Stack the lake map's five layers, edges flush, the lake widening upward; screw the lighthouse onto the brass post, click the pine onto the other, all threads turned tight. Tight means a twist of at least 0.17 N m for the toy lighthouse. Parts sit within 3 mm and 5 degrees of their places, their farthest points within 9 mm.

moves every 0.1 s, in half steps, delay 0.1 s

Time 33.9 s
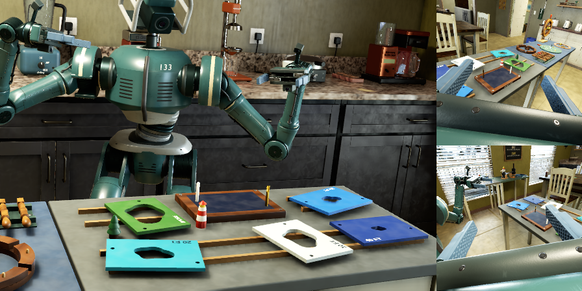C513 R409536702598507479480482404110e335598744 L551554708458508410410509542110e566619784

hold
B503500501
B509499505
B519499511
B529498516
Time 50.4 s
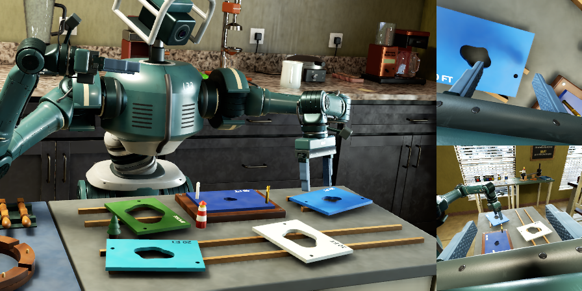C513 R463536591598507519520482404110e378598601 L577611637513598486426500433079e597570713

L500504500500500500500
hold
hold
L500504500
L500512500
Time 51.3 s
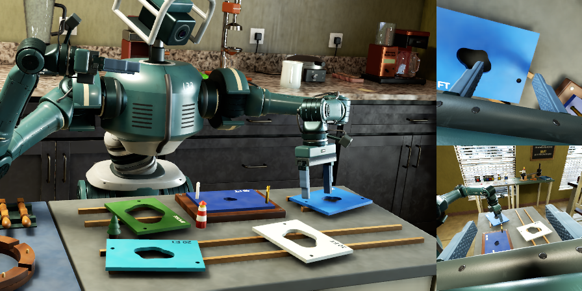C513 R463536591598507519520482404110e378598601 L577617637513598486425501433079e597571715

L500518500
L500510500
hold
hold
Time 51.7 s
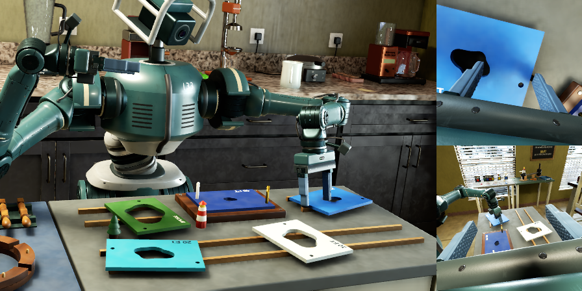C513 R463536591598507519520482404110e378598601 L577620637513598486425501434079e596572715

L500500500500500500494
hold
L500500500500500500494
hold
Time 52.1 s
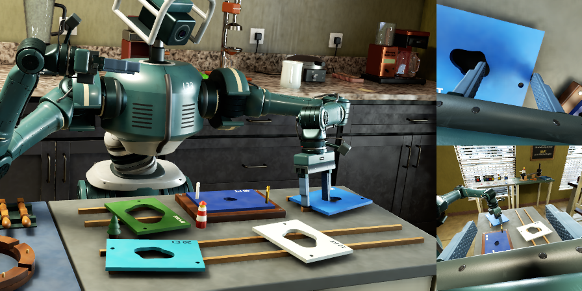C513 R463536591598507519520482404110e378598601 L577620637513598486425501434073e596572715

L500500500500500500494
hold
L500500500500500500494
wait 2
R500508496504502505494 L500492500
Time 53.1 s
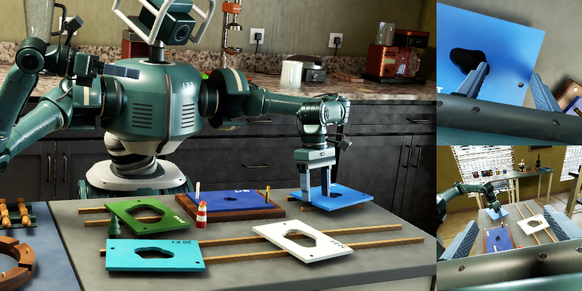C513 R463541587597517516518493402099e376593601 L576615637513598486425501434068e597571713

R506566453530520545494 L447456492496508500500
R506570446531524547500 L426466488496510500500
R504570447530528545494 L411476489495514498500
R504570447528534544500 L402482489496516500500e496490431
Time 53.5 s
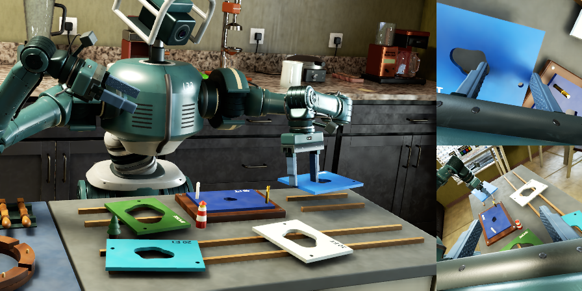C513 R465553578590542510504517401092e375587599 L565607635513598482421499438068e597570707

R504570447525536544494 L399484488496516502500
R504570447523540540500 L399486488499516503500
R503572445521542539494 L397488489501514502500
R501570446518544538500e515494491 L398488490503514501500e467476401
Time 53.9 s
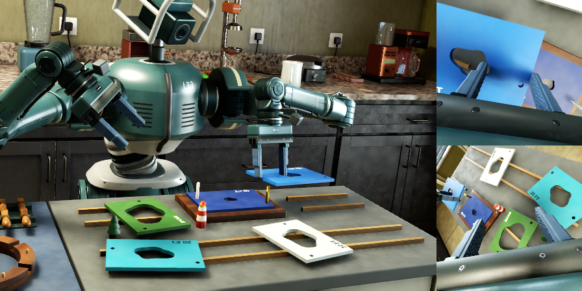C513 R466569566573568499469532411080e378581596 L543603632510597478414497449068e595569690

R501570446515548537494e535492481 L401490491504516500500e459462404
R501570446511550537500e542496480 L407492491506514499500e454458411
R501568446507552534500 L419496492506512499500e449458425
R499568447502554532500 L439498493504508498500e459468446
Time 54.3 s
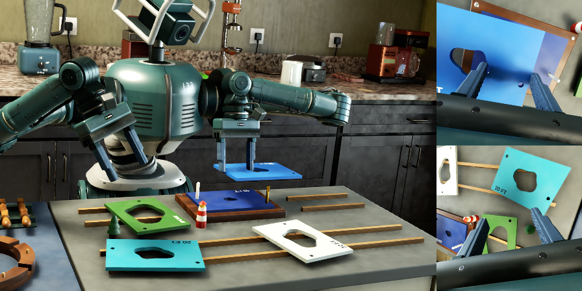C513 R466585554548587487431528433068e385579592 L521601630508598480409499458068e585562668

R499568447498554529500 L461502496502506499500e470484465
R501566451496550524500 L479504499
R502562457494544520497 L493502499
R501552469494534516500
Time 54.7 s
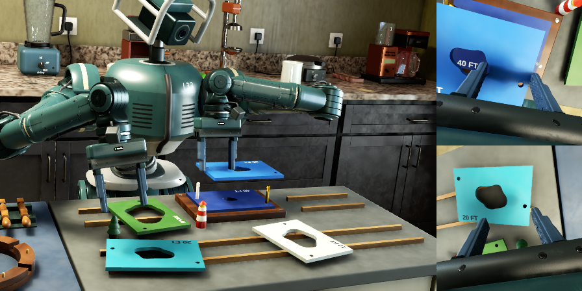C513 R466600542519595474406510467068e395579589 L511601629508598482407501462068e579557659

R501540478494522510500 L500500500502500499500
R499528489495512504500
R501516497
hold
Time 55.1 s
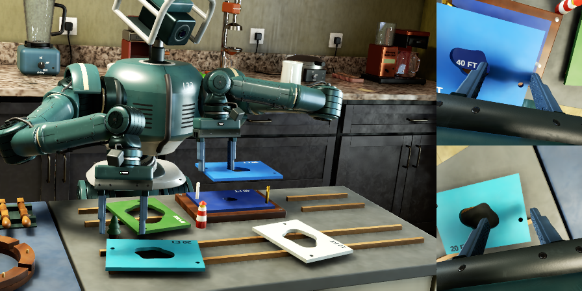C513 R465610537506595468401501485065e400581589 L511602629508598482407501462068e578557659

hold
R500500500
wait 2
R500506500 L498500490
R498512501 L492500479
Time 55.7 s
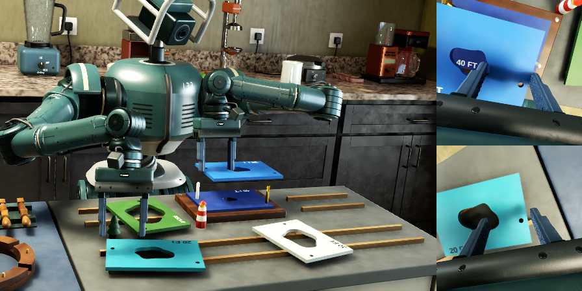C513 R466610537506594468401501485065e400582589 L511602629508598482407501462068e578557659

R497522499 L486502467
R497528499501500502500 L482504458
R498530501 L485508463
R500526500 L491512476
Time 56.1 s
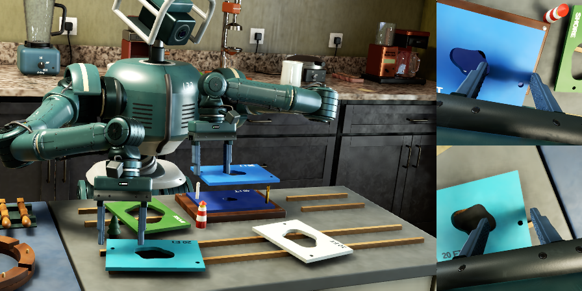C513 R465616537505595468401500485065e399584589 L508602621509598483407501462068e575558655

R500518500 L495516489498498501500
R500510500500500500494 L499516498
L500516500
R500500500500500500494 L500516500
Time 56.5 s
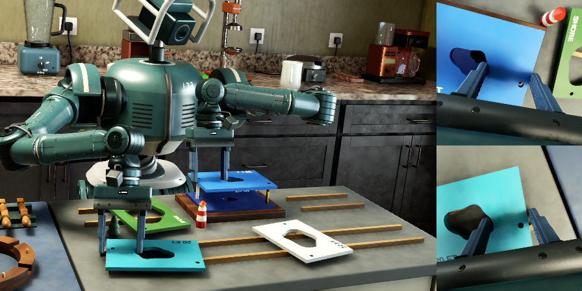C513 R465619537505595468401500485059e399585590 L507606619508598482408501462068e574560653

R500500500500500500494 L498518501
R500500500500500500494 L501520502
L500524500
R500500500500500500494 L500528500
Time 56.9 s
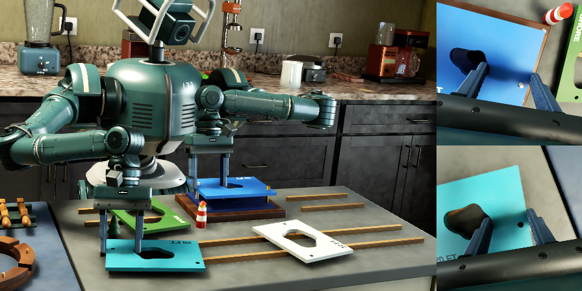C513 R465619537505595468401500485054e399585590 L507610619508598482408501462068e574562653

L500528500
R498504501499500503504 L503524501
L502516499
L500508500
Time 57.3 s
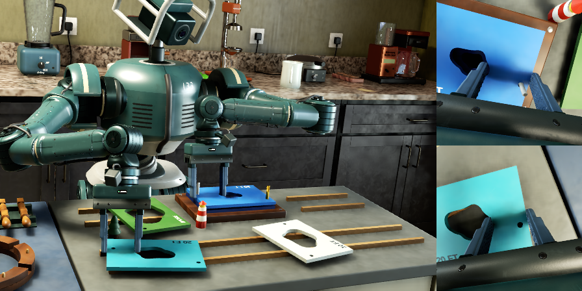C513 R465619537506595468401502485053e398586590 L507616619508598482408501462068e574565653

hold
hold
L500502500500500500511
hold
hold
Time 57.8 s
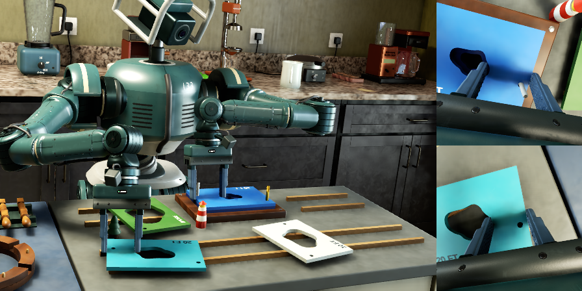C513 R465619537506595468401502485053e398586590 L507617620509598482408501462071e574566653

hold
L500498500
L502494499
L504486498
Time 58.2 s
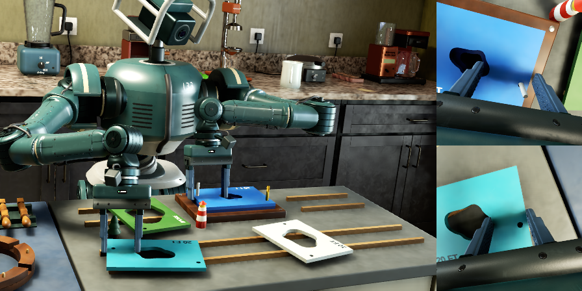C513 R465619537506595468401502485052e398586590 L507617620508598482408501462079e574566653

L503476496500504500500
R499498498 L511468490500512500500
R499490498 L525466482497522499500
R500474504 L542470471495534498500
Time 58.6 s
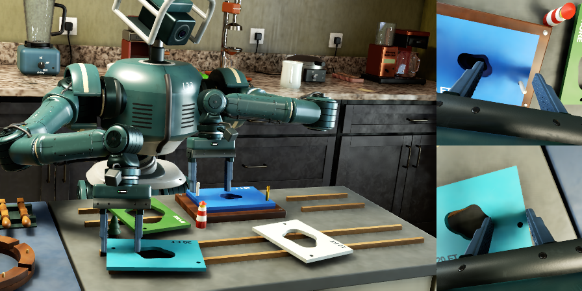C513 R465618537505595468401500485052e398585590 L510610617507598481404501470079e576563655

R505458511 L555480461492548497500
R509452524501498497500 L566488453492558493494
R516456543503496496500 L572494451493562490500
R523462562502494495500 L572496451497564488494
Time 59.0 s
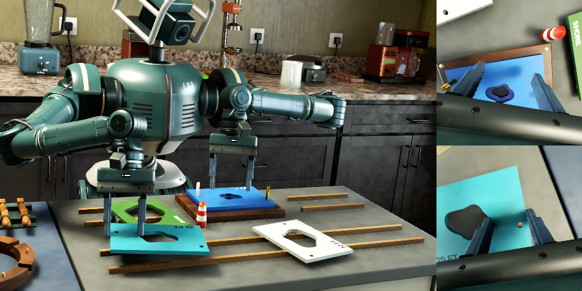C513 R467610541506595468401501484052e399583589 L522607609502597475400504505073e582563663

R529474581501492493500 L573498453500564487494e517500527
R533484593503492492500e494498501 L571502453504564489494e511498519
R534486597503490492500e495482498 L569502454506562495494
R533488599504490494500e500470496 L566506458509560500494
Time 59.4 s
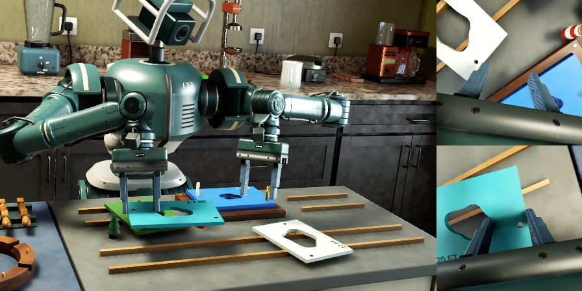C513 R473604560513594469403506478052e398582589 L538607598497597477415510551061e586564669

R533490599505492496500e513474494 L558510464511558504494
R535490598505492496500e523472493 L545512470510548506500
R535490598504492498500e527462492 L534516478507534506500
R533490597502492499500e539460493 L521516488504522503500
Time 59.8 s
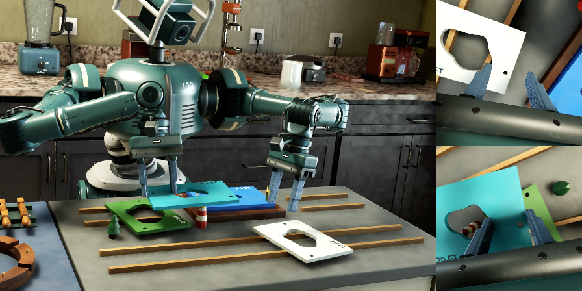C513 R481602581518594472404510472052e400576588 L550609591486598488440502580055e585566667

R531492598501492502500e547458491 L509512496501510502500
R531492598500492504500e560450496 L501508497
R532492596499494507500e569436501
R529494590497494508500e574434507
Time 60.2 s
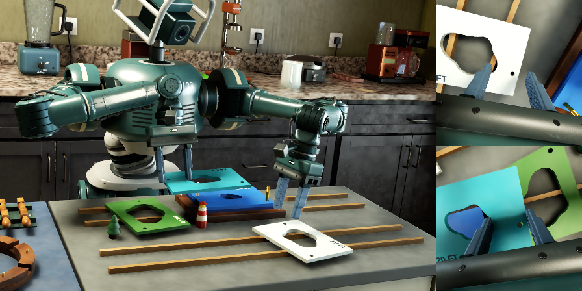C513 R488600603517595473406507466052e411566586 L552612589484598490446500584055e584567666

R527496585494494507500e575440513
R522500569496496506500e567460515
R516502548498496505500
R509502529 L500500500
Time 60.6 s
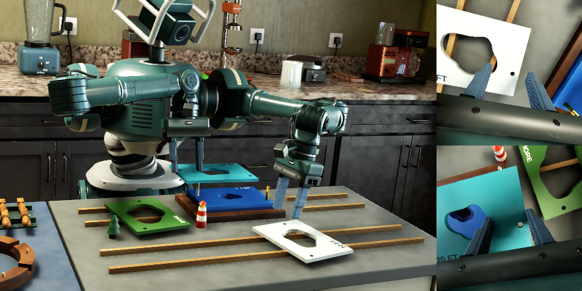C513 R494600620512595470407500463052e427553589 L552612589485598490446500584055e584567666

R504504514
hold
hold
hold
R509500496 L500506500
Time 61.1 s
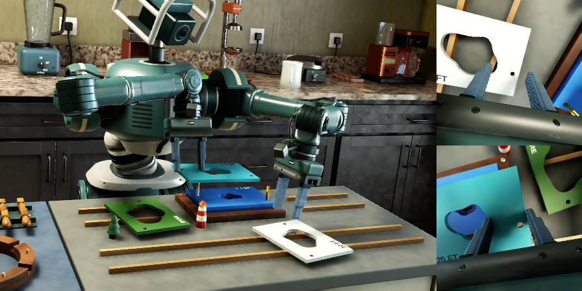C513 R495601623512595470407500462052e431553590 L552612589485598490446500584055e584567666

R520500491499500498500 L500512500
R533500486500500496500 L500522500
R543502484 L501528502
R539506484501502497500 L501530502
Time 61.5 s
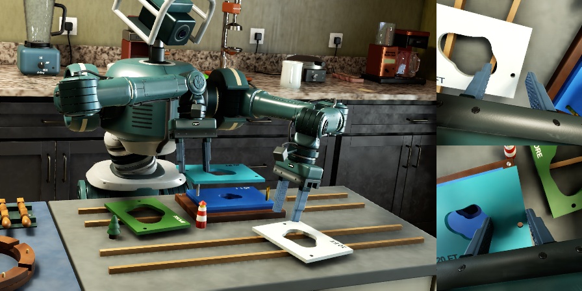C513 R500601620514595470407501462052e434553591 L552615590485598490446500584055e585569666

R528510489 L502526499
R513514494 L500518500
R504516498 L500510500500500500494
R501516502 L500504500
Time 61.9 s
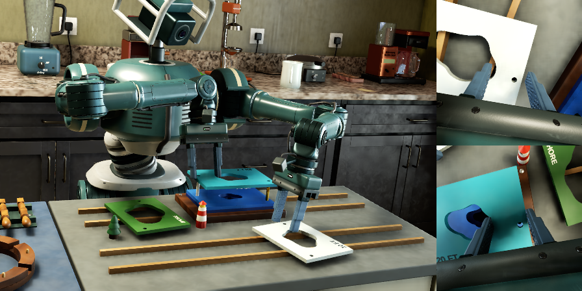C513 R505603618514595471407502463052e436555591 L552620590485598490446500584055e585571666

R499516503 L500502500500500500494
R498516501
R500516500 L500500500500500500494
R500520500
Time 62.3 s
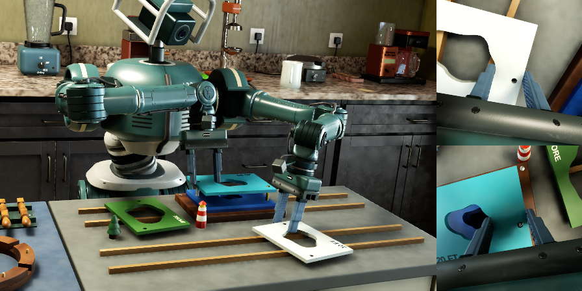C513 R505607618514594470407502463052e437557591 L552621590485598490446500584044e585571666

R500524500
R500524500
R500520500 L500500500500500500494
R500512500
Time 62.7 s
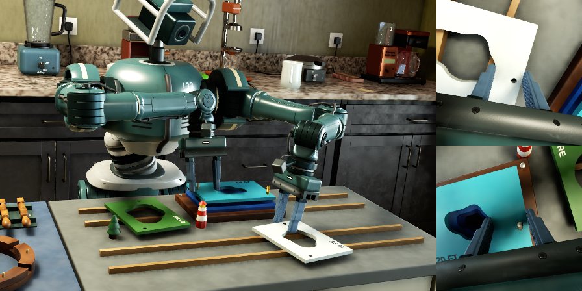C513 R505612618514595470407502463052e437559590 L552621590485598490446500584043e585571666

R502506499
hold
R500502500500500500500
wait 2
R500502500500500500513
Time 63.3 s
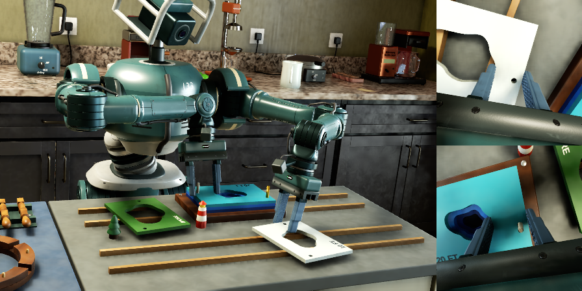C513 R505613618514594470407502463052e437560590 L552621590485598490446500584043e585571666

hold
hold
hold
hold
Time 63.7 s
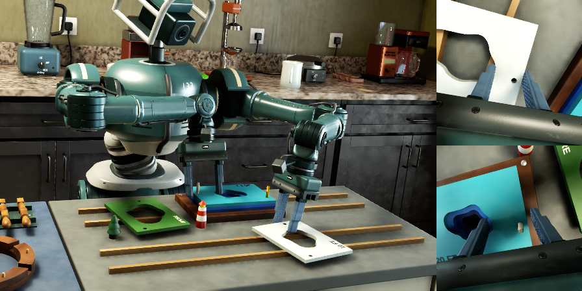C513 R505614618514594470407502463065e437561590 L552621590485598490446500584043e585571666

R502498504
R502496504 L500494500
R503494501 L500486500
R499486498 L498474501497498499500
R495474498 L494462505499494498500
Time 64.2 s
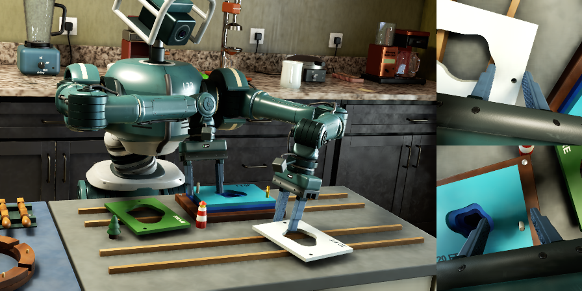C513 R506613619514594470407502463065e437560590 L552619590484598490446500584043e585571666

R484468490501498497500 L485454511498486496500
R470466479503496496500 L472452520496474495500
R451474466505494496500 L460458532493462494500
R432484455505492496500 L449470542493450494500
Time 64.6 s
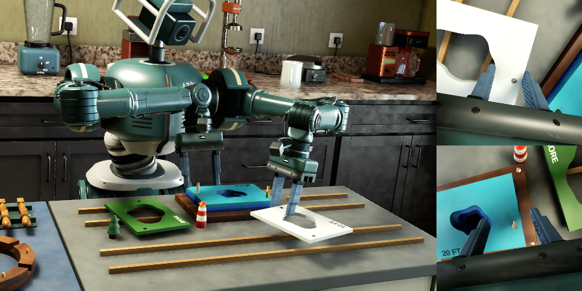C513 R502607616516595472408504462065e432558589 L548610592488598486436503577043e586567668

R421494444504490498494 L441478548494442496500
R416500440500490500500 L435482550494440501500
R415502441499492503494 L434484553495440504500
R413504442497492504494e389504522 L433486554498440510500
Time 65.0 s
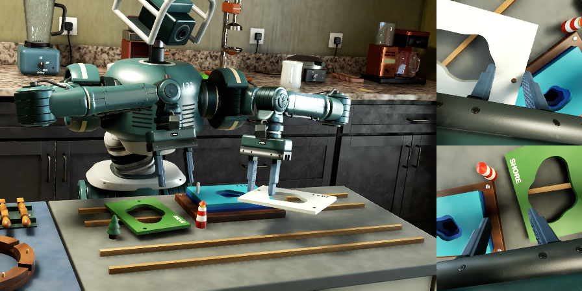C513 R485604605520595475411507455059e407560587 L536605602499597477411509544043e587563670

R415508443495492504494 L433488554501438511500
R423512445494492505494 L433490556504438509500
R436516453495494504494 L437492554505440506500e469472462
R453518467497496504494 L442494550504446505500
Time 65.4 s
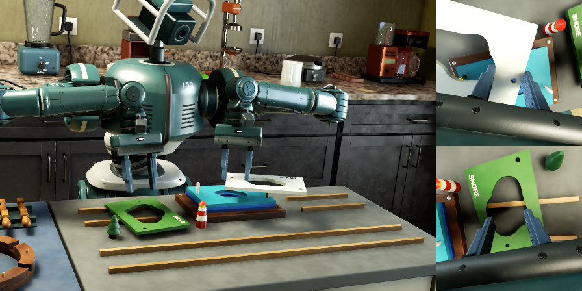C513 R467606592519594473414503450047e383562593 L521602615503597477400503499043e583559665

R471518481497498504494 L453498540504456503500
R489514490499500503494 L467502529504468503500
R498508496 L481504516501480502500
R500504500500500500500 L492504506
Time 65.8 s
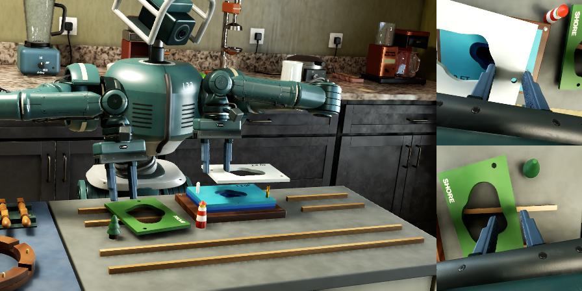C513 R460610587517594472415500448035e375565596 L510601623508598481406501466043e577555658

L497502504502498499500
hold
L500500500500500500500
hold
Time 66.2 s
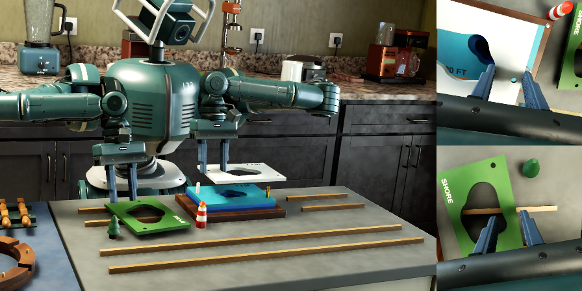C513 R459610587517594472415500448035e375565596 L509602625508598482407501462043e576555657

hold
R501504502 L494500492
R501512502 L487500486
R500522500 L477504480500498500500
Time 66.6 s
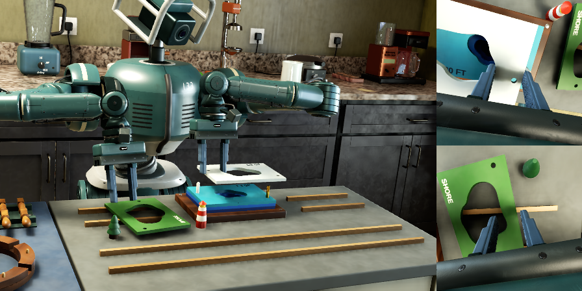C513 R460611587517594472415500448035e375565596 L509602624508598482407501462043e576555656

R500528500 L476506476
R500530500 L483512482
R500526500 L491516491
R501518502 L496516497
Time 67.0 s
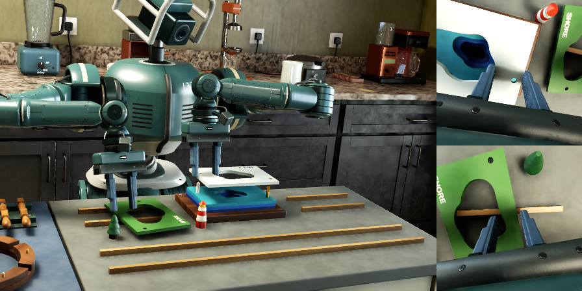C513 R460617587517594472415500448035e375568596 L504604619508598482408501462043e571556652

R500510500500500500494 L498516501
R500504500 L501516502
R500500500500500500494 L500516500
R500500500500500500494 L500518500
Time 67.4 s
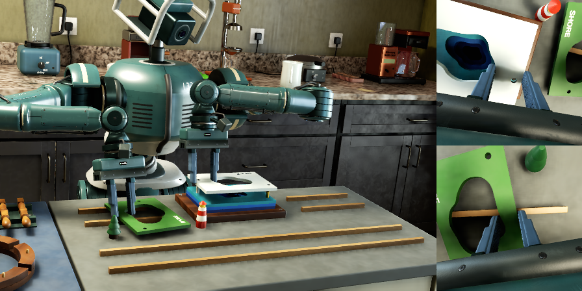C513 R460619587517594472415500448029e375569596 L504607619508598482408501462043e571557651

R500500500500500500494 L500520500
R500500500500500500494 L501518502
L503516501
R500500500500500500494 L502512499
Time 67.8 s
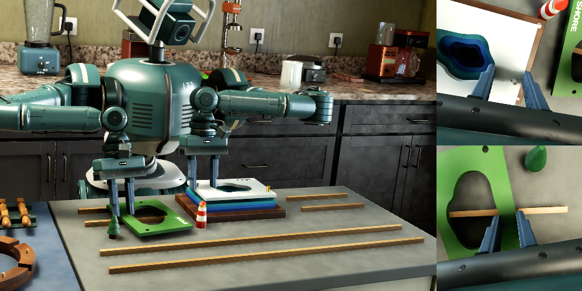C513 R460619587517594472415500448023e375569596 L504611619508598482408501462043e571560651

L500508500
hold
hold
L500500500500500500513
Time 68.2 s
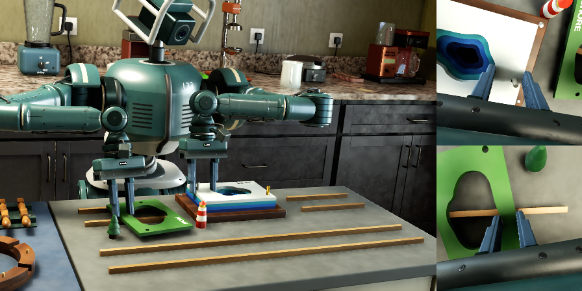C513 R460619587517594472415500448023e375569596 L504613619508598482408501462043e571561651

hold
hold
hold
hold
L500496500
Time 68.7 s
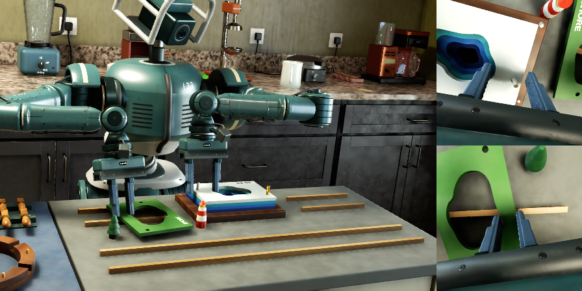C513 R460619587517594472415500448023e375569596 L504613619508598482408501462056e571561651

R500498500 L503490501
R500490500 L504478503
R500478500 L507464506498500501500
R503460501 L518448514496504502500
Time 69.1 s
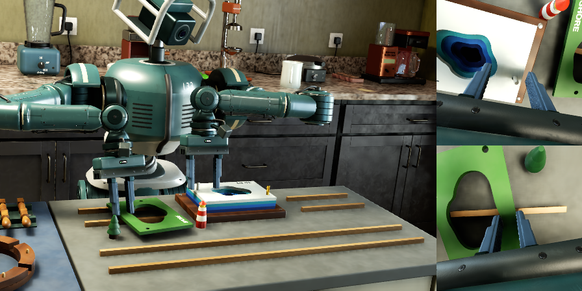C513 R460617587517595472415500448023e375568596 L504608620508598481408500462056e572558652

R508446503498496501500 L529436524495506503495
R524440509499484503500 L545430534495508503500
R542442514500472504500e542464482 L555430542495510503500
R566452522501460506500 L562432548496512500500
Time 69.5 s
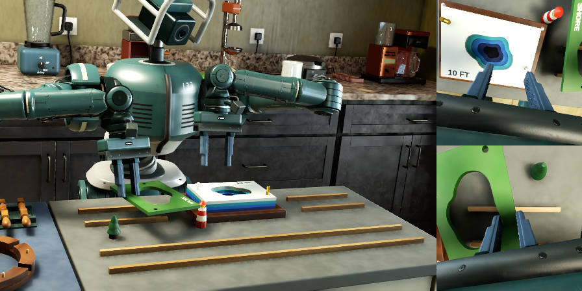C513 R465604589519595474421498438023e381562594 L514593627504597477406496467051e581553664

R584464529499448507500 L567434553498512496500
R595474533498440505500 L569436554502512495500e537482584
R600480535498438505500 L567440553504512494500e530476588
R601486536497436504500 L560446547504510494500e521476583
